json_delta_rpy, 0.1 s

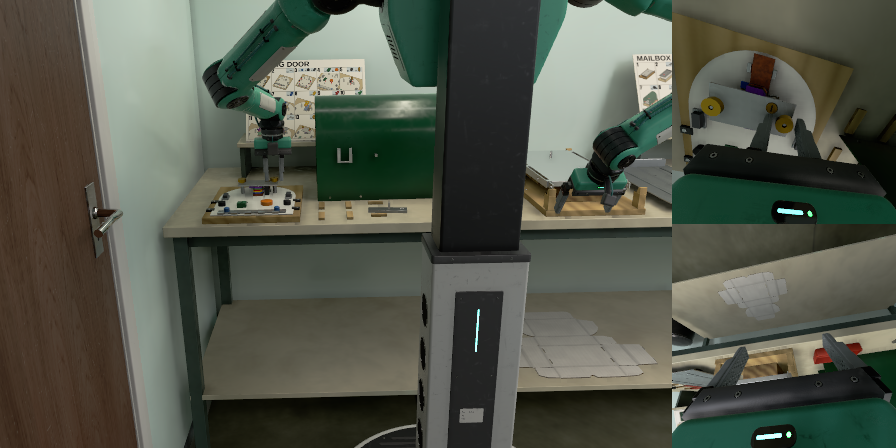R 200 -342 94, 59 0 -81, 0 100 0, 110. L 638 438 72, 0 1 -100, 9 -100 -1, 33. Base. Camera -1178 272 532, 95 -1 -32, -2 -100 -1

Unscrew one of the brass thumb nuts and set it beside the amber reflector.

{}
